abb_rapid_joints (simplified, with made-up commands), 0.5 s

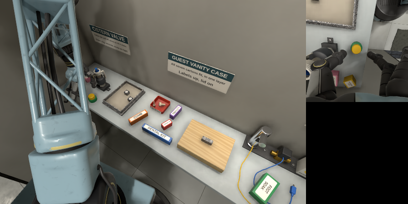R joints -28 42 26 104 -28 45 -103, 504 461 95, -2 -9 -100, -99 14 1, 61, tips 0 -43 176, 30 124 157, 0 41 178, -30 124 157. Torso joints 554. Camera 102 -169 745, 55 29 -78, 41 -91 -5
MoveAbsJ [-27.6,42.2,26.1,103.8,-27.9,45.4,-102.5], v10, fine, tool0;
g_MoveTo 61.1;
Set_thumb [0.0,-43.1,176.0];
Set_index [30.3,124.3,156.9];
Set_middle [0.0,41.3,178.1];
Set_ring [-30.3,124.4,157.1];
Set_torso [553.7];

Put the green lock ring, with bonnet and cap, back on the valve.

MoveAbsJ [-21.2,44.3,33.2,106.9,-37.0,40.4,-127.1], v60, fine, tool0;
g_MoveTo 61.6;
Set_thumb [0.0,-43.5,176.0];
Set_index [30.3,123.9,157.3];
Set_middle [0.0,40.8,178.3];
Set_ring [-30.3,123.9,157.8];
